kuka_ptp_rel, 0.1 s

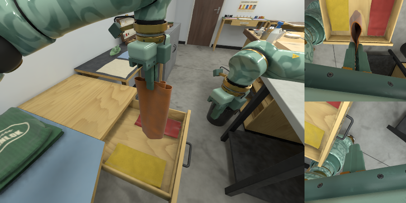R joints 121 59 -105 119 -111 102 7, 445 -255 970, 1 5 -100, 34 -94 -4, 0. L joints 121 8 -81 84 154 -128 2, 459 -17 1108, 0 -1 -100, 83 -56 1, 4. Torso joints 256. Base. Head -3 43. Camera 184 -4 1296, 73 -4 -68, -5 -100 0

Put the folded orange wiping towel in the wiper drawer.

R: PTP_REL {A1 -0.39, A2 0.98, A3 0.30, A4 0.32, A5 -0.06, A6 -0.85, A7 0.78}
R: GRIP(0.4)
L: PTP_REL {A1 0.31, A2 0.76, A3 -0.71, A4 0.40, A5 -0.22, A6 0.90, A7 1.89}
L: GRIP(4.9)
